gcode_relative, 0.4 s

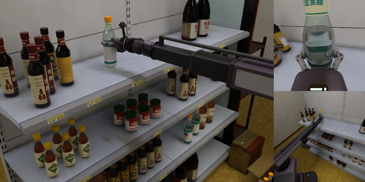R 803 -656 868, 85 -53 -1, -53 -85 0, 60. Camera 645 664 1247, 1 -89 -45, -100 0 -1

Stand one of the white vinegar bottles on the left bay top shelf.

G91 G1 X-0.4 Y-0.7 Z-6.7 A0.0 B0.0 C0.0 S50.7
